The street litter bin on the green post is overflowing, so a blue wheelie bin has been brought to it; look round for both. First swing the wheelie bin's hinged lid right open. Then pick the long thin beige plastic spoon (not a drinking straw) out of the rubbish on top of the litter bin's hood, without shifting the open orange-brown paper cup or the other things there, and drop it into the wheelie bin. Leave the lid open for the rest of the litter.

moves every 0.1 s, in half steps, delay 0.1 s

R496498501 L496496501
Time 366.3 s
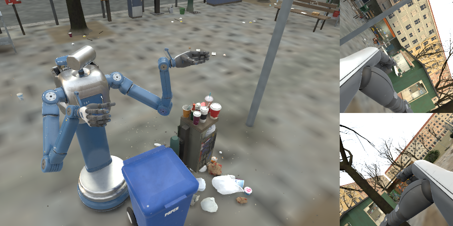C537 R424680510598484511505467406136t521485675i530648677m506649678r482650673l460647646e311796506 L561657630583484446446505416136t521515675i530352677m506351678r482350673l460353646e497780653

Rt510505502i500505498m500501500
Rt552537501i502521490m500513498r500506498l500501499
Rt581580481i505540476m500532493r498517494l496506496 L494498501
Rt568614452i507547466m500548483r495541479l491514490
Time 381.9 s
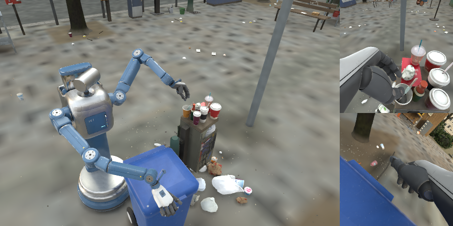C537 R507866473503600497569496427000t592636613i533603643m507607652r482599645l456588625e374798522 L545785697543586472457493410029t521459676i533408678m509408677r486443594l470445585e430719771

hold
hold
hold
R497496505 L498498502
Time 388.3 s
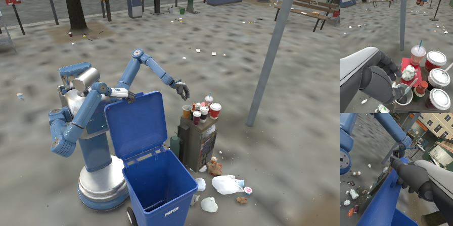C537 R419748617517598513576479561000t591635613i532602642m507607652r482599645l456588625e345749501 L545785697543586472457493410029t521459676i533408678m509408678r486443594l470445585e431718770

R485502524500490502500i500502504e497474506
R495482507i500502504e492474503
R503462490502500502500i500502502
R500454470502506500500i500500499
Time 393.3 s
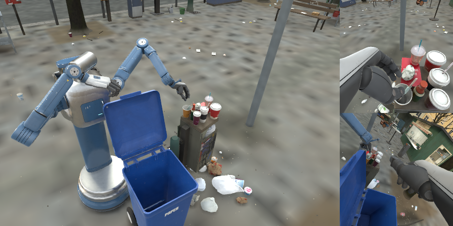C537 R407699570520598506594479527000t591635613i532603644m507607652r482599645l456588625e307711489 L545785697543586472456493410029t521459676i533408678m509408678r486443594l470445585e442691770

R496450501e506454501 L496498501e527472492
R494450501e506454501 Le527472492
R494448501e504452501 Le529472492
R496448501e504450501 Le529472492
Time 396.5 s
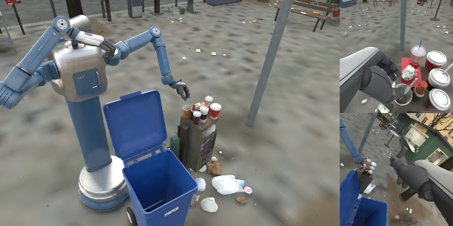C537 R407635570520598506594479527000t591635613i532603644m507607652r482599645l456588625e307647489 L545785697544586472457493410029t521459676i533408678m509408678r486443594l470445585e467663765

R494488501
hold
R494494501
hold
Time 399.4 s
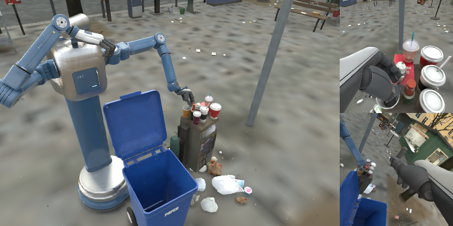C537 R407634570520598506594479527000t591635613i532603644m507607652r482599645l456588625e307646489 L558798692544586473458493410010t522450676i534420678m509418678r486443594l470445585e477675756

Lt500496500i500505500m500504500
Lt500496500i500505500m500504500
Lt500496500i500504500m500504500
Lt500501500i500501499m500504500
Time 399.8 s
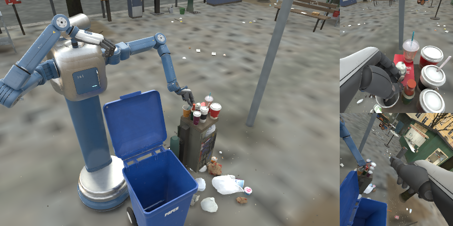C537 R407634570520598506594479527000t591635613i532603644m507607652r482599645l456588625e307646489 L558798691544586473458493410001t522446677i534425679m509422678r486443594l470445585e477675756

Lt500497499i499503499m500500499
Lt500492497i499504498m500501498r500500497l500500498
Lt501487496i499507498m500503498r500500496l501500496
L498494500t501487496m500505498r500500496
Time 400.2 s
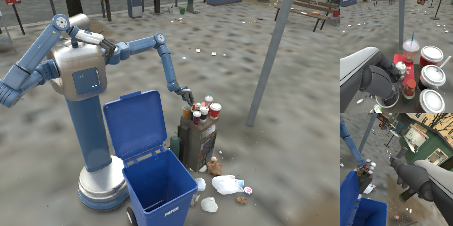C537 R407634570520598506594479527000t591635613i532603644m507607652r482599645l456588625e307646489 L558798692544586473458493410000t521445676i534426678m509423677r486443592l470444583e477675756

L500480498i498506498r500500496l501499496
L502464498r500500496l501499496
L504454499r500499496
L506450497r500499496l500499497
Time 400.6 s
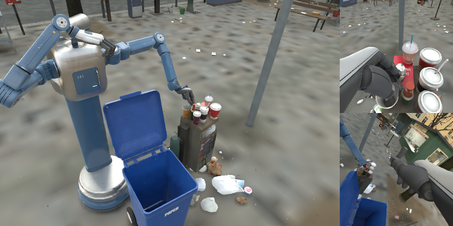C537 R407634570520598506594479527000t591635613i532603644m507607652r482599645l456588625e307646489 L559793691544586473458493410000t521444676i533426678m509423677r486443586l470443578e475674759

L509436495r500499496l500499497
L514422496e477498523
L516410496r499499497l500499497
L516404496
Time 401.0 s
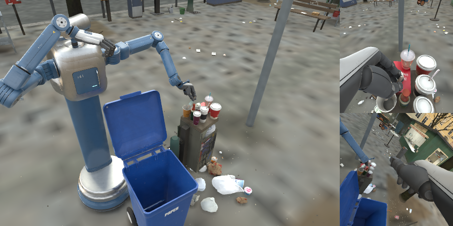C537 R407634570520598506594479527000t591635613i532603644m507607652r482599645l456588625e307646489 L562778690543586473458493410000t521444676i533426678m509423677r486442582l470442574e470673763

L515402494r500498498l500499498
L518404496
L513418494t502489497r500498498l500499499
L510438497
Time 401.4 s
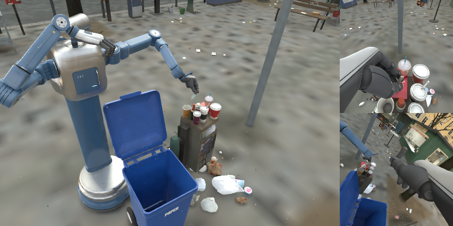C537 R407634570520598506594479527000t591635613i532603644m507607652r482599645l456588625e307646489 L566760689543586473458493410000t521444676i533426678m509423677r486440580l469441572e466672767

L504464497
Le504508497
hold
hold
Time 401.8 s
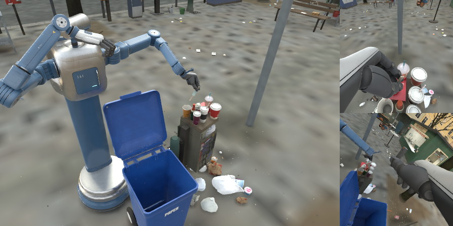C537 R407634570520598506594479527000t591635613i532603644m507607652r482599645l456588625e307646489 L567755689543586473458493410000t521444676i533425678m509423677r486440579l469440572e466672767

L503492477500506498500
L509486452500514498500
L516480425500522500500
L520480410500526500500
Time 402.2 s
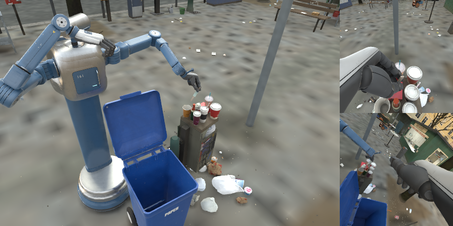C537 R406634570520598506594479527000t591635613i532603644m507607652r482599645l456588625e307646489 L569754680541586469450493414000t521444676i533425678m509423677r486440579l469440572e469673764

L522476396500528498500
L518478395500530498500
L513478391500532498500e544514455
L509482392500532500500
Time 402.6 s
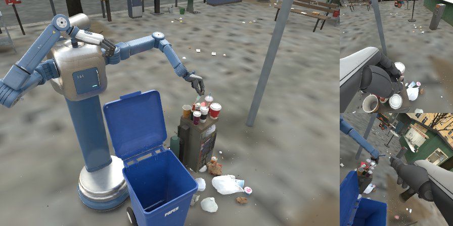C537 R407634570520598506594479527000t591635613i532603644m507607652r482599645l456588625e307646489 L573750658534586462433493426000t521444676i533425678m509423677r486440579l469440572e478674756

L505482390498532498500
L501484391498532498500
L495490390498534498500
L492492388498534498500
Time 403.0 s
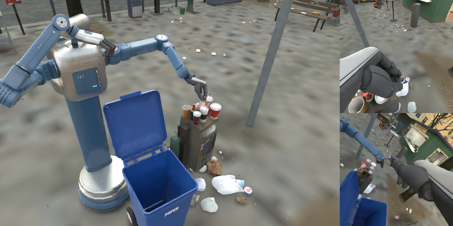C537 R407634570520598506594479527000t591635613i532603644m507607652r482599645l456588625e307646489 L574748635524586455418493444000t521444676i533425678m509423677r486440579l469440572e486676746

L488498389498534498500
L483502391500534500500
L477508392500536500500
L473512393498536498500
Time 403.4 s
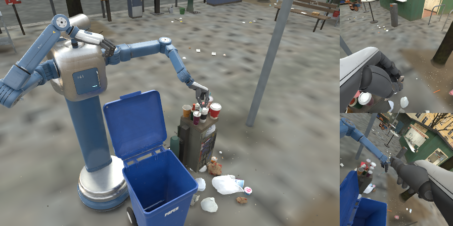C537 R407634570520598506594479527000t591635613i532603644m507607652r482599645l456588625e307646489 L571749611511586451406493466000t521444676i533425678m509423677r486440579l469440572e493677735

L467520396498536498500
L464524398498536498500e532508441
L458532401498536500500e530506439
L454536405498536500500
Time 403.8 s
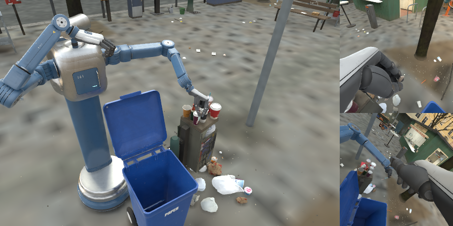C537 R407634570520598506594479527000t591635613i532603644m507607652r482599645l456588625e307645489 L564755590498586449401493491000t521444676i533425678m509423677r486440579l469440572e499679724

L451546412498534498500
L448552416498534498500
L445560421498534500500
L443564425498532500500
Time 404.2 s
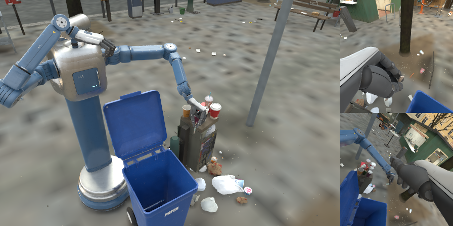C537 R407634570520598506594479527000t591635613i532603644m507607652r482599645l456588625e307645489 L554765571485586451402492516000t521444676i533425678m509423677r486440579l469440572e504683713

L444568431498532498500
L443572437500530498500e515524435
L439576442500530500500e514524429
L440580446498528500500e512528428
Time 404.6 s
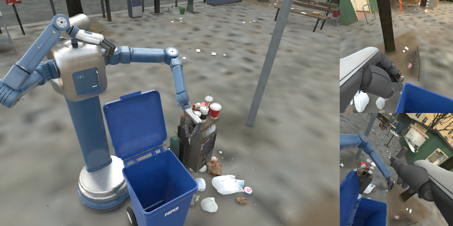C537 R407634570520598506594479527000t591635613i532603644m507607652r482599645l456588625e307645489 L542780558475586456408492538000t521444676i533425678m509423677r486440579l469440572e507687700

L441586452498526500500
L442588458500526498500
L442590462500526498500
L442592464498524500500
